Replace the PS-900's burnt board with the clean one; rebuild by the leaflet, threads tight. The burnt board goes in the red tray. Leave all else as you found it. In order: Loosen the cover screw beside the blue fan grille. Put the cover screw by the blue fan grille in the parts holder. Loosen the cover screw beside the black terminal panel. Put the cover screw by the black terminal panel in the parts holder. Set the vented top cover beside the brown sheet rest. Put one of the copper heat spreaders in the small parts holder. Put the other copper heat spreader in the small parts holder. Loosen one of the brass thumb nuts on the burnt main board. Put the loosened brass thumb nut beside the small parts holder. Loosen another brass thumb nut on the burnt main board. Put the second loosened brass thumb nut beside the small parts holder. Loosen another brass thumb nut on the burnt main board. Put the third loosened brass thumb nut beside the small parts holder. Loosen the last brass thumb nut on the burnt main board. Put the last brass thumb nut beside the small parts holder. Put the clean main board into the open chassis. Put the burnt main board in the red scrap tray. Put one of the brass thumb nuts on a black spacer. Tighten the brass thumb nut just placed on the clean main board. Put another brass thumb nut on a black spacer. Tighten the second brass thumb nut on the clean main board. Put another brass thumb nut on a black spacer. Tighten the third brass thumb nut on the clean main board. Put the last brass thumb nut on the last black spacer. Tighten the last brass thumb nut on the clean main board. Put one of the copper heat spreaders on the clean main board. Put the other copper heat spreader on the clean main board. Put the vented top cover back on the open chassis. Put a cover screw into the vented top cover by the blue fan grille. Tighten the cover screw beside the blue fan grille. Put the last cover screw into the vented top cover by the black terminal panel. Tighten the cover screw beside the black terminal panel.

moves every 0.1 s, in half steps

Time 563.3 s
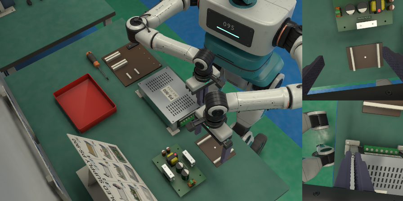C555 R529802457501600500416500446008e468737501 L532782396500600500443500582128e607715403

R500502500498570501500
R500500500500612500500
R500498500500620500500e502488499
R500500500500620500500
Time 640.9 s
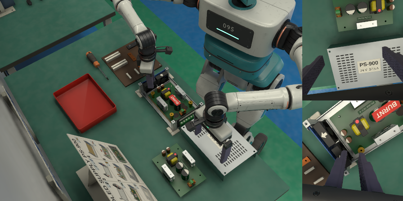C555 R477800481500600501476501403025e448728550 L532782396500600500443500582128e606716404

R503522471498580501500e502498472
R502530481500552500500
R500522491500526500500
hold
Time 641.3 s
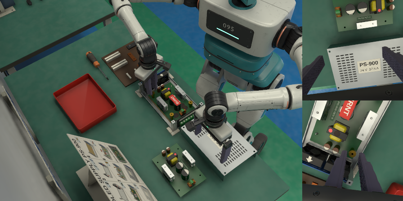C555 R478805477500600500438500422025e449728545 L532782396500600500443500582128e606716404

hold
hold
R501516502
R501530502
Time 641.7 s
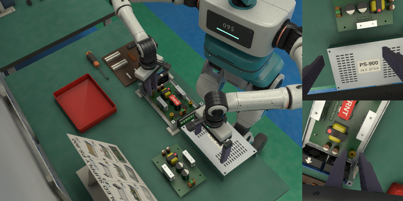C555 R478806477500600500438500422025e449729546 L532782396500600500443500582128e606716404

R501532502
R500524500500500500475
R500514500
hold
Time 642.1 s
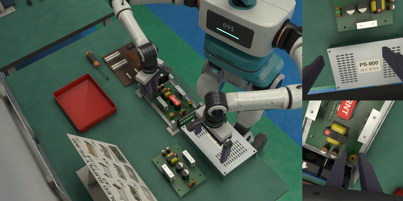C555 R478811477500600500438500422025e448731545 L532782396500600500443500582128e606716404

hold
hold
hold
R500500500500492500500
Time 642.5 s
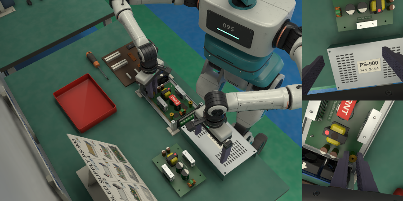C555 R478811477500600500438500422016e448731545 L532782396500600500443500582128e606716404

R500500500500452500500
R500500500500410500500
R500500500500390500500e500502500
R500500500500386500500
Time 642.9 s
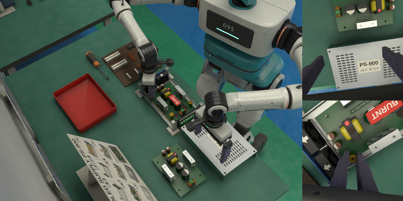C555 R478811477500600500500500400016e448732545 L532782396500600500443500582128e606716404

R500500500500384500500
R500500500500384500500e499500503
R500500500500386500500
R500500500500386500500
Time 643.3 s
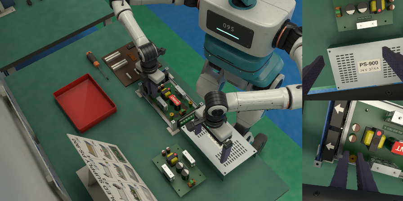C555 R478811477500600500576500435016e448732545 L532782396500600500443500582128e606716404

R500500500500384500500e500500500
R500500500500384500500
R500500500500386500500
R500500500500386500500
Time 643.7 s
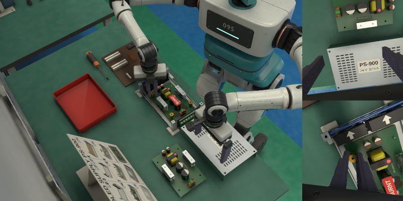C555 R478811477500600500599500516016e448733545 L532782396500600500443500582128e606716403

R500500500500384500500e500500500
R500500500500384500500
R500500500500386500500
R500500500500386500500e501498497
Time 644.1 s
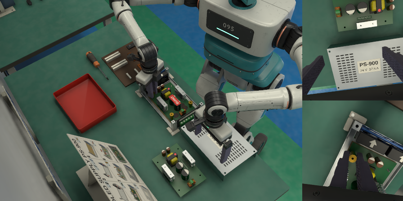C555 R478811477500600500551500586016e448734545 L532782396500600500443500582128e606716403

R498500501500384500500
R498500501500384500500
R498500501500386500500
R500500500500386500500
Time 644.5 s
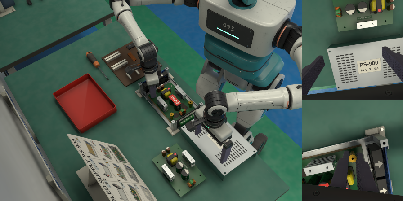C555 R478811477500600500478500598016e448734546 L532782396500600500443500582128e606715403

R500500500500386500500e501498497
R500500500500384500500
R500500500498384501500
R500500500498386501500e501496502
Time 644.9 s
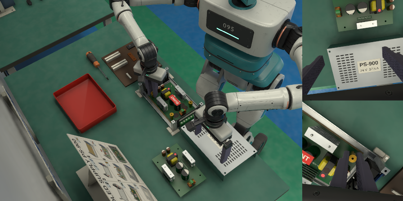C555 R478811477500600500411500546016e448734546 L532782396500600500443500582128e606716404

R500500500500386500500
R500500500500400500510
R500500500500482500508
R500500500500570500500
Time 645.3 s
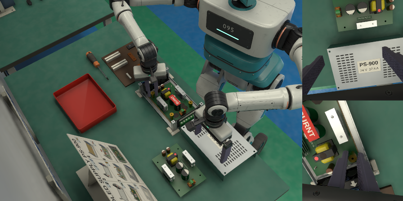C555 R478811477500600500400500501026e448734546 L532782396500600500443500582128e606716404

R500500500500612500500e500494500
R500502500500620500500
R500500500500620500500
R500500500500620500500
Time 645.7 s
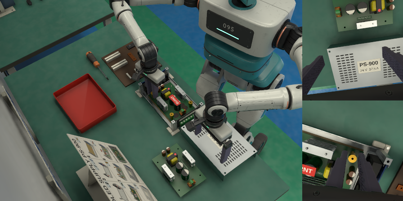C555 R478811477500600500430500571024e448734545 L532782396500600500443500582128e606716404

R500500500500618500500e500496500
R500500500500618500500
R500500500500620500500
R500500500499620498500
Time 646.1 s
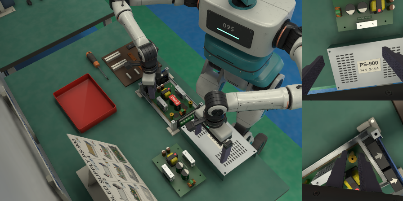C555 R478811477500600500512500599024e448734545 L532782396500600500443500582128e606716404

R500500500500618500500e500496500
R500500500500618500500
R502500499500620500500
R500500500500620500500e499498503
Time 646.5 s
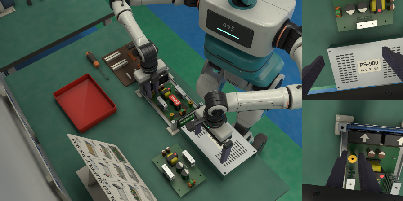C555 R478811477500600500590500543024e448733545 L532782396500600500443500582128e606716403

R500500500500618500500
R500500500500618500500e501492502
R500500500500620500500
R500498500500620500500
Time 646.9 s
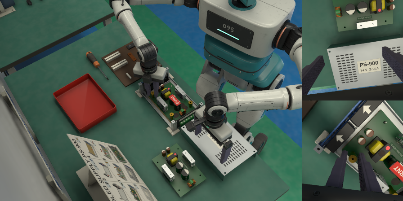C555 R478811477500600500590500456024e448732545 L532782395500600500443500582128e606716404

R500498500500618500500
R500502500500618500500
R500502500500620500500e501494497
R500500500500620500500
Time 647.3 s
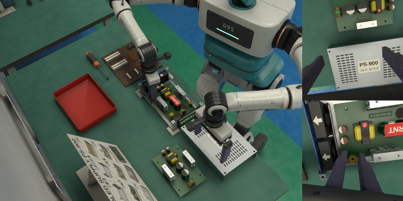C555 R478811477500600500532500405024e448732545 L532782396500600500443500582128e606716404

R500498500500618500500
R500500500500618500500
R500500500502620499500e501494497
R500500500502612499476
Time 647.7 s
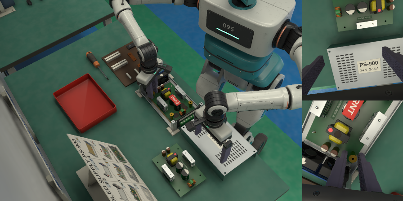C555 R478811477500600500437500422024e448732545 L532782396500600500443500582128e606716403

R500500500500570500500
R500500500500526500500
hold
R500500500
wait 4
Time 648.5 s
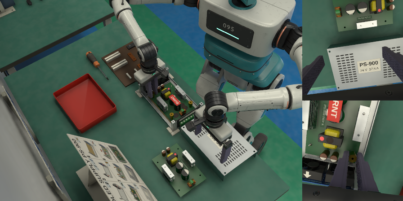C555 R478811477500600500422500437016e448731545 L532782396500600500443500582128e606716404

R500500500500450500500
R500500500500400500500
R500500500500382500500e500500500
R500500500500380500500
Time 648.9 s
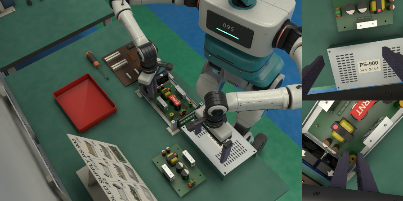C555 R478811477500600500460500408016e448732545 L532782396500600500443500582128e606716404

R500500500500380500500
R500500500500382500500e500498500
R500500500500382500500
R500500500500380500500
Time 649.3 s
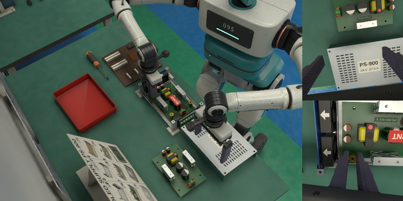C555 R478811477500600500547500412016e448732545 L532782396500600500443500582128e606716404

R500500500500380500500
R500500500500380500500e499498503
R500500500500380500500
R500500500500382500500
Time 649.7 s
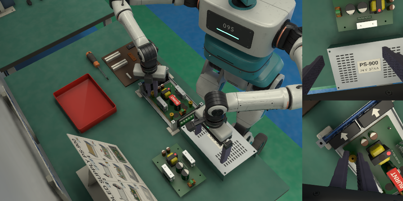C555 R478811477500600500600500494016e448732545 L532782396500600500443500582128e606716404

R500500500500382500500
R500502500500380500500e499498503
R500502500500380500500
R500502500500380500500
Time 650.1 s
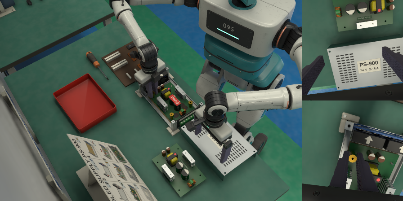C555 R478811477500600500567500574016e448733545 L532782396500600500443500582128e606716404

R500502500499382498500
R500502500500382500500e499500503
R500502500500380500500
R500502500500380500500
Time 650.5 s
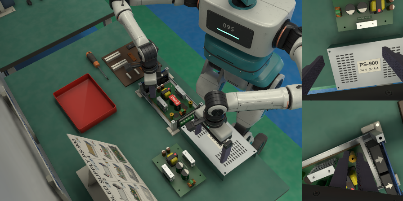C555 R478811477500600500495500600016e448733545 L532782396500600500443500582128e606716404

R500502500500382500500
R500502500500380500500e500498500
R500502500500380500500
R500502500500380500500
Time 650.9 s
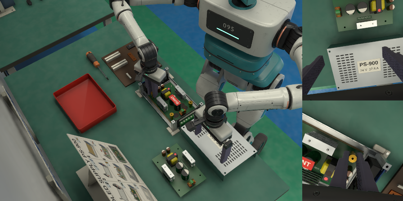C555 R478811477500600500413500549016e448734545 L532782396500600500443500582128e606716404

R500502500500382500500
R500502500500398500510
R500502500500480500508e500496500
R500502500500570500500
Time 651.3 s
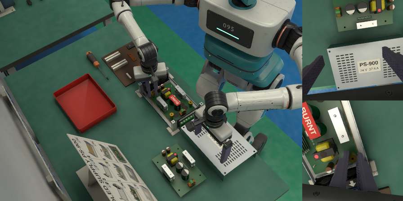C555 R478811477500600500400500492016e448734545 L532782396500600500443500582128e606716404

R500502500500612500500
R500502500500620500500
R500500500500620500500e500496500
R500500500500618500500
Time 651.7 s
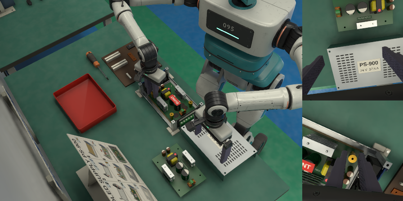C555 R478811477500600500430500571024e448734545 L532782396500600500443500582128e606715403

R500498500500618500500
R500500500500620500500e501494502
R500500500500620500500
R500498500500618500500
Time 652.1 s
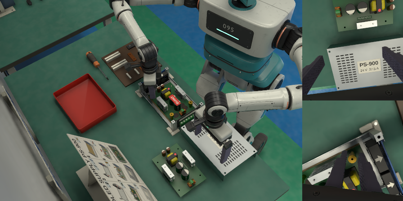C555 R478812477500600500512500599024e448733545 L532782396500600500443500582128e606716404

R499498498500618500500
R500502500500620500500
R500500500500620500500e499494503
R500500500500620500500
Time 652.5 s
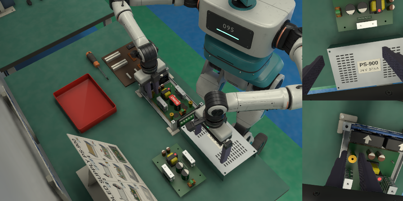C555 R478811477500600500585500553024e448733545 L532782396500600500443500582128e606716404

R500500500498618501500
R500502500500618500500
R500500500500620500500e500496500
R500500500500620500500
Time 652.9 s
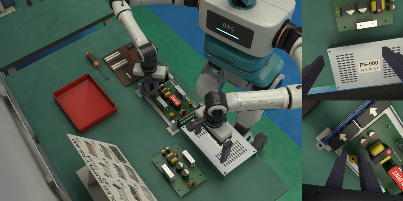C555 R478811477500600500594500466024e448733545 L532782396500600500443500582128e606716404

R500500500500618500500
R500500500500618500500e502492499
R500500500500620500500
R500498500500620500500
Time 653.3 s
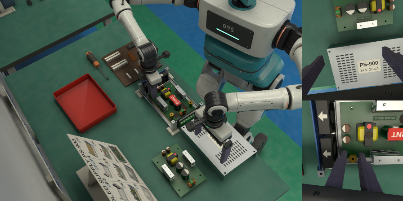C555 R478811477500600500532500405024e448732545 L532782396500600500443500582128e606716404

R500500500500618500500
R500500500500618500500
R500500500500620500500e501494497
R500500500502612499476
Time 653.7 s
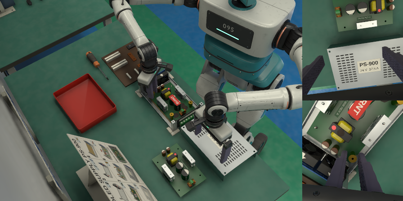C555 R478811477500600499446500416024e448732546 L532782396500600500443500582128e606716404

R500500500502570499500
hold
R500500500500504500500
hold
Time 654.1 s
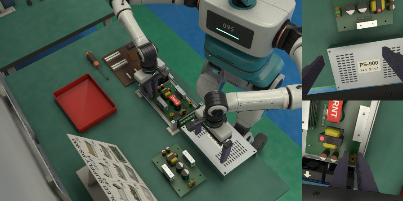C555 R478811477500600500422500437016e448731545 L532782396500600500443500582128e606716404

hold
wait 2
R500500500500450500500
R500500500500400500500
R500500500500382500500e500498500
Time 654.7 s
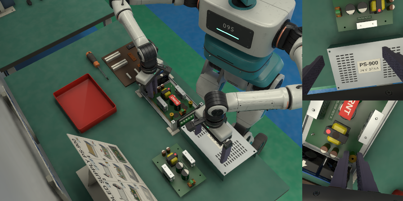C555 R478811477500600500450500413016e448732545 L532782396500600500443500582128e606716404

R500500500500380500500
R500500500500380500500
R500500500500382500500
R500500500500382500500e499498503
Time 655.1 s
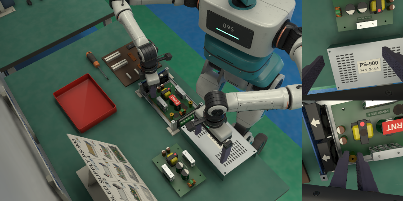C555 R478811477500600500537500407016e448732545 L532782396500600500443500582128e606716404

R500500500500380500500
R500500500500380500500
R500500500500382500500
R500500500500382500500e499498503
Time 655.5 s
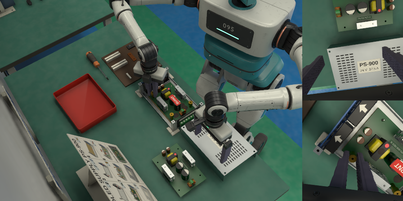C555 R478811477500600500596500471016e448733545 L532782396500600500443500582128e606716404

R500500500500380500500
R500502500500380500500
R500502500500380500500
R500502500500380500500e500500500
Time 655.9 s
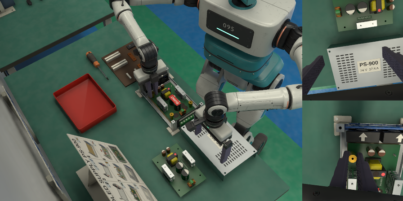C555 R478811477500600500582500557016e448733545 L532782396500600500443500582128e606716403

R500502500500382500500
R500502500500382500500
R500502500500380500500
R500502500500380500500e500500500
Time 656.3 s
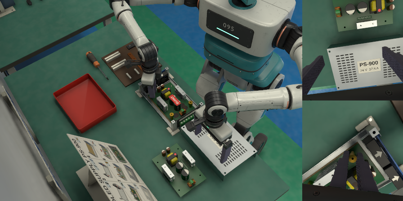C555 R478811477500600500506500600016e448734545 L532782396500600500443500582128e606716403

R500502500500380500500
R500502500500380500500
R500502500500382500500
R500502500500382500500e500498500
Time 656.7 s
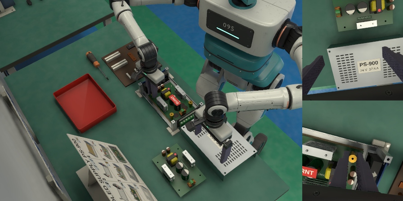C555 R478811477500600500426500567016e448734546 L532782396500600500443500582128e606715403

R500502500500380500500
R500502500500380500500
R500502500500398500510
R500502500500480500508
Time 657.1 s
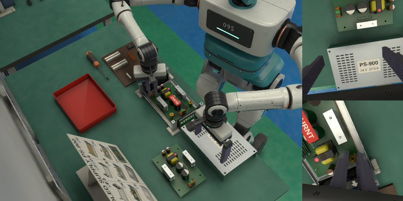C555 R478811477500600500401500489016e448734546 L532782396500600500443500582128e606715403

R500502500500570500500e501492502
R500500500500612500500
R500498500500618500500
R499498498500620500500
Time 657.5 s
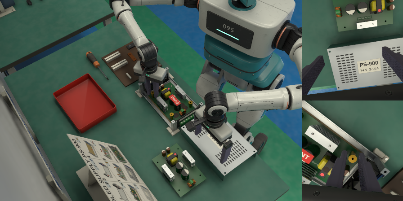C555 R478811477500600500415500553024e448734546 L532782396500600500443500582128e606716404

R500500500500620500500
R500500500500618500500e500494500
R500500500500618500500
R500500500500620500500
